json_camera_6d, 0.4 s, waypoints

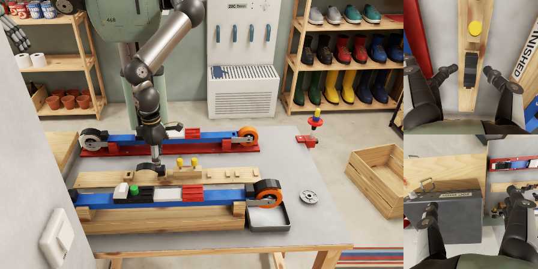R -621 -273 929, 2 81 59, 100 -4 3, 126, tips 0 -75 145, 23 74 147, 0 74 147, -23 74 147. L -146 79 1032, 7 80 60, 3 60 -80, 49, tips 0 34 145, 23 -101 131, 0 -33 147, -23 -101 131. Base. Camera 768, -2 -81 -59
{"right": {"position": [-0.621, -0.273, 0.929], "rotation": [-0.044, -0.591, 0.806, 0.999, -0.039, 0.026], "gripper": 0.126, "thumb": [0.000, -0.075, 0.145], "index": [0.023, 0.074, 0.147], "middle": [0.000, 0.074, 0.147], "ring": [-0.023, 0.074, 0.147]}, "left": {"position": [-0.146, 0.079, 1.032], "rotation": [0.997, -0.079, -0.016, 0.034, 0.596, -0.802], "gripper": 0.049, "thumb": [0.000, 0.034, 0.145], "index": [0.023, -0.101, 0.131], "middle": [0.000, -0.033, 0.147], "ring": [-0.023, -0.101, 0.131]}, "base": [0.000, 0.000, 0.000]}

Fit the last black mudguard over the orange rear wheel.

{"right": {"position": [-0.621, -0.273, 0.929], "rotation": [-0.044, -0.590, 0.806, 0.999, -0.039, 0.027], "gripper": 0.126, "thumb": [0.000, -0.075, 0.145], "index": [0.023, 0.074, 0.147], "middle": [0.000, 0.074, 0.147], "ring": [-0.023, 0.074, 0.147]}, "left": {"position": [-0.143, 0.115, 1.058], "rotation": [0.997, -0.079, -0.016, 0.035, 0.596, -0.802], "gripper": 0.031, "thumb": [0.000, 0.025, 0.145], "index": [0.023, -0.103, 0.129], "middle": [0.000, -0.024, 0.147], "ring": [-0.023, -0.102, 0.129]}, "base": [0.000, 0.000, 0.000]}
